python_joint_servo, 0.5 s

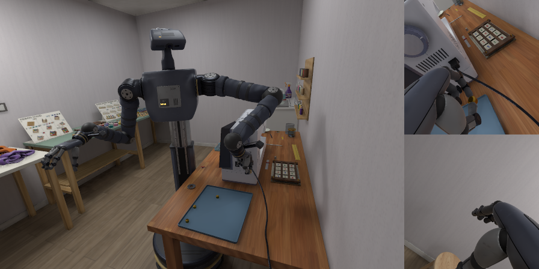R joints -19 18 28 132 24 -50 4, 449 -410 303, 52 -11 -85, 83 -17 53, 96, tips 15 -12 123, 21 106 124, 4 106 125, -13 107 122, -28 104 102. L joints 68 62 -102 108 -100 100 31, 332 383 178, 6 14 -99, 93 -38 0, 2, tips 19 -36 106, 19 -62 108, 6 -45 62, -10 -43 56, -22 -42 51. Torso joints 819. Base. Camera 1161 228 644, -95 -6 -30, -4 100 -7
right.servo_j([-0.339, 0.308, 0.489, 2.304, 0.412, -0.873, 0.065])
right.gripper.move(0.096)
right.move_thumb(0.015, -0.012, 0.123)
right.move_index(0.021, 0.106, 0.124)
right.move_middle(0.004, 0.106, 0.125)
right.move_ring(-0.013, 0.107, 0.122)
right.move_little(-0.028, 0.104, 0.102)
left.servo_j([1.188, 1.088, -1.784, 1.889, -1.747, 1.745, 0.542])
left.gripper.move(0.002)
left.move_thumb(0.019, -0.036, 0.106)
left.move_index(0.019, -0.062, 0.108)
left.move_middle(0.006, -0.045, 0.062)
left.move_ring(-0.010, -0.043, 0.056)
left.move_little(-0.022, -0.042, 0.051)
torso.move(0.819)
base.move(0.000, 0.000, 0.000)

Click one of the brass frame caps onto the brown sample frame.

left.servo_j([1.247, 1.439, -1.804, 1.961, -2.024, 1.717, -0.002])
left.gripper.move(0.000)
left.move_thumb(0.020, -0.054, 0.094)
left.move_index(0.022, -0.042, 0.095)
left.move_middle(0.006, -0.044, 0.063)
left.move_ring(-0.011, -0.042, 0.056)
